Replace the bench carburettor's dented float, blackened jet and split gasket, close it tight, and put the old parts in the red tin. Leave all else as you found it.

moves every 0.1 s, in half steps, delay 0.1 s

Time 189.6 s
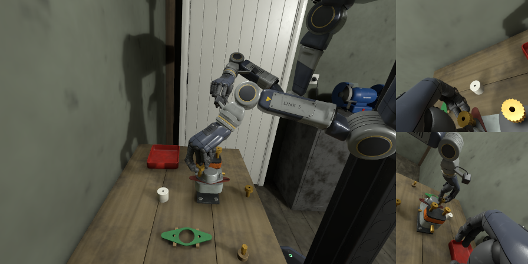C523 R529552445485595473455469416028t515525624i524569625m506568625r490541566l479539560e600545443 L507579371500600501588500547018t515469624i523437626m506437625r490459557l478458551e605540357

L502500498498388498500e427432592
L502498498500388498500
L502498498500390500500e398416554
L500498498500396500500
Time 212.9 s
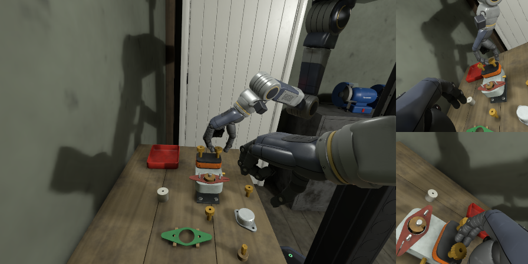C523 R523575391501600500401501517029t515524624i524568625m506568625r490540566l478539559e606546436 L532553319483595527550531419055t515488624i524418625m506418626r490460566l479461560e626510269

R500498502500602500500t500505500i500497500m500496500
R500498502500582500500
R502498504500558500500t500505500i500497500m500496500
R502500504500532498500t500505500i500497500m500495500
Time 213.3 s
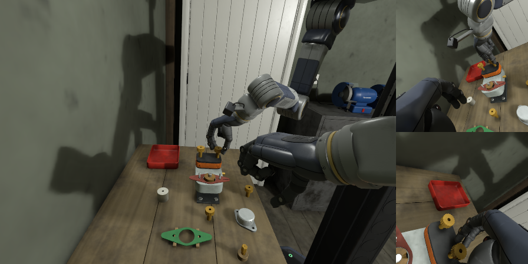C523 R522574391499600500438499579023t515528624i524566625m506566625r490540566l478539559e592543425 L532553319483595527550531419055t515488624i524418625m506418626r490460566l479461560e626510269

R502500504500506498500t501500500i500497501m500501500
R502498502500476500500t500499500i500497501m500501500
R502500502500446500500t500503499i500501500m500498499
R502500504500418498500t500510498i499497499m500494499r500500499l501500499
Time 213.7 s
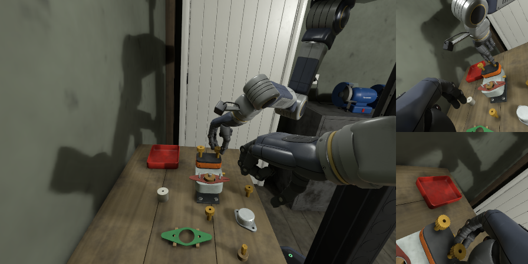C523 R522574391499600501443499582021t515528625i524564626m506566625r490540566l478539559e591543424 L532553319483595527550531419055t515488624i524418625m506418626r490460566l479461560e626510269

R504500504500400500500t501516496i499495498m500492498r500500497l501500497
R504500504498392500500t501519494i499492497m500492497
R502498504500394500500r500500497
R502498502500402502500i499492497m499491496r500500497l500500498
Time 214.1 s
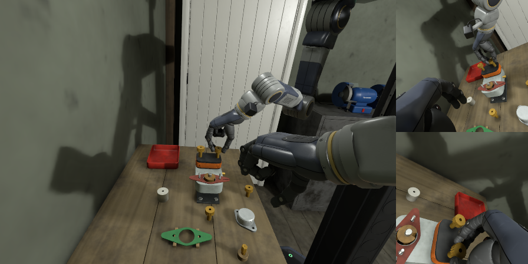C523 R523574391501600500403501526017t516531624i524564625m506563625r490540563l479539557e605546435 L532553319483595527550531419055t515488624i524418625m506418626r490460566l479461560e626510269

R500498502498408502500l500500498
R500498502498408500500r500500497l501501498
R500498502500408500500r500500497l501501498
R500498504500406502500
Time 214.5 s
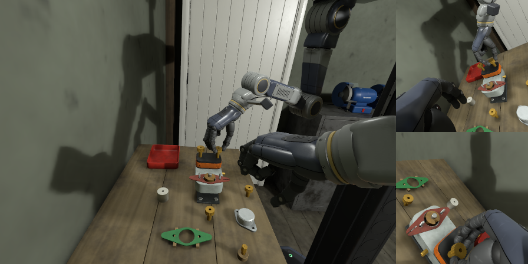C523 R523574391501600500410501456017t516531624i524564625m505563625r490540560l479539555e612545437 L532553319483595527550531419055t515488624i524418625m506418626r490460566l479461560e626510269

R500498502500398502500t499517495r500501497l500500498
R500498502500392500500
R500498502500392498500e404488478
R500498502500390498500m501492497r499501499l500501499
